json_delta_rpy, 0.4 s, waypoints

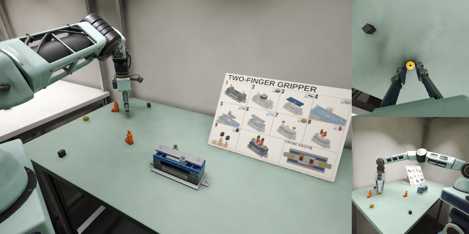R 527 465 30, 0 0 -100, -43 -91 0, 27. Base. Camera 123 -346 460, 60 65 -47, 74 -67 1

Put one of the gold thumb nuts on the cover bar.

{"arm": {"position": {"x": 1.7, "y": -145.2, "z": 51.8}, "rotation": {"roll": -0.2, "pitch": 0.1, "yaw": 20.5}, "grip": 0.12}}
